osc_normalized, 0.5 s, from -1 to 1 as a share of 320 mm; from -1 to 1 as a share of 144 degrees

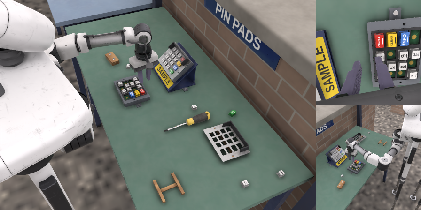R 653 203 68, 1 -1 -100, -99 12 -1, 26. Base. Camera 107 -564 913, 43 53 -73, 78 -62 1

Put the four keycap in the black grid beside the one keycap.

[0.076, -0.432, 0.002, -0.001, 0.004, 0.274, 0.53, 0.000, 0.000, 0.000]
